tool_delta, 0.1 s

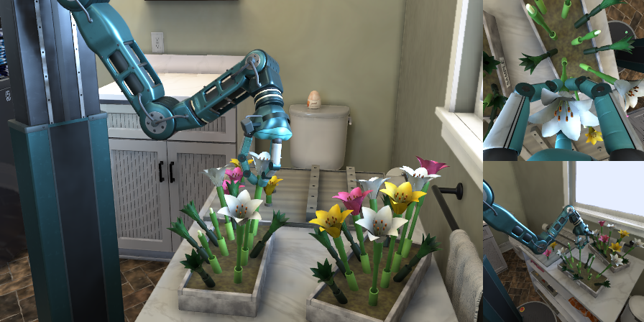R 38 392 1047, -15 98 -12, -47 4 88, 6, tips 0 -10 151, 10 6 151, -11 7 151. Base. Camera 585, 0 32 95, 100 0 0

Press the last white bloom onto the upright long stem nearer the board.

R500500516499500500539t499534472i460477459m541474454 B500500500
